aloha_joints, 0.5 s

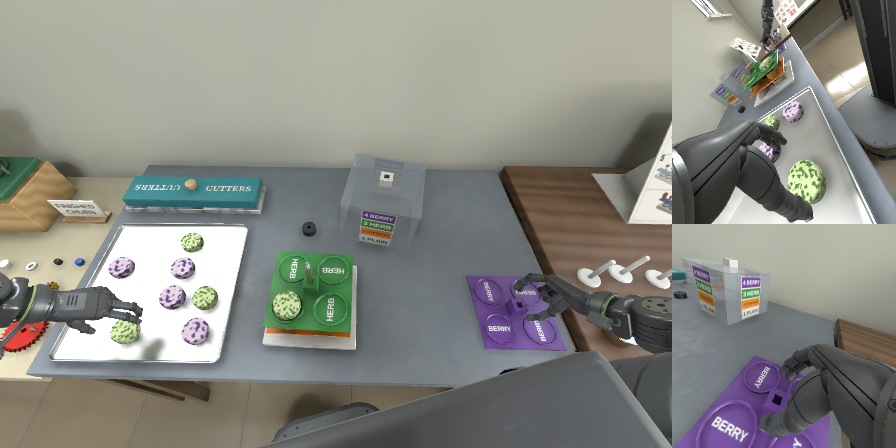R joints 96 119 -142 105 150 -15 -53, 259 -466 58, 12 46 -88, 97 -26 0, 53, tips 13 6 105, 20 72 105, 5 72 106, -8 33 56, -18 33 50. L joints 65 72 -98 83 132 -54 -100, 417 369 61, 0 -1 -100, -8 100 -1, 74, tips 12 4 104, 20 -83 105, 6 -83 105, -8 -34 55, -18 -33 50. Torso joints 834. Base. Camera 123 -17 655, 58 -14 -80, -24 -97 0
[1.129, 1.259, -1.717, 1.447, 2.296, -0.950, -1.743, 0.92, 0.012, 0.004, 0.104, 0.020, -0.083, 0.105, 0.006, -0.083, 0.105, -0.008, -0.034, 0.055, -0.018, -0.033, 0.050, 1.670, 2.070, -2.482, 1.831, 2.625, -0.268, -0.923, 0.66, 0.013, 0.006, 0.105, 0.020, 0.072, 0.105, 0.005, 0.072, 0.106, -0.008, 0.033, 0.056, -0.018, 0.033, 0.050, 0.834, 0.000, 0.000, 0.000]

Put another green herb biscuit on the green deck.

[1.105, 1.244, -1.715, 1.415, 2.302, -0.935, -1.759, 0.91, 0.012, 0.004, 0.104, 0.020, -0.083, 0.105, 0.006, -0.083, 0.105, -0.008, -0.034, 0.055, -0.018, -0.033, 0.050, 1.669, 2.070, -2.482, 1.832, 2.625, -0.268, -0.923, 0.66, 0.013, 0.006, 0.105, 0.020, 0.072, 0.105, 0.005, 0.071, 0.106, -0.008, 0.034, 0.055, -0.018, 0.033, 0.050, 0.834, 0.000, 0.000, 0.000]
